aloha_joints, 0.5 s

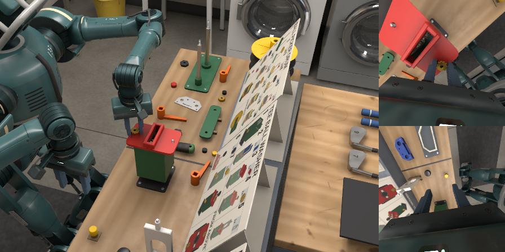R joints 129 66 -103 111 -67 105 -44, 379 -308 300, 1 0 -100, -100 1 -1, 50. L joints 98 16 -87 100 -81 95 -156, 397 3 197, 0 1 -100, -87 -50 -1, 25. Torso joints 361. Base. Camera 823 -865 1137, -20 69 -69, 96 29 1
[1.711, 0.283, -1.510, 1.752, -1.422, 1.656, -2.715, 0.23, 2.248, 1.150, -1.805, 1.937, -1.177, 1.827, -0.759, 0.46, 0.361, 0.000, 0.000, 0.000]

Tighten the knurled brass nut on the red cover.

[1.709, 0.283, -1.511, 1.753, -1.424, 1.655, -2.706, 0.34, 2.248, 1.150, -1.805, 1.937, -1.177, 1.827, -0.759, 0.46, 0.361, 0.000, 0.000, 0.000]
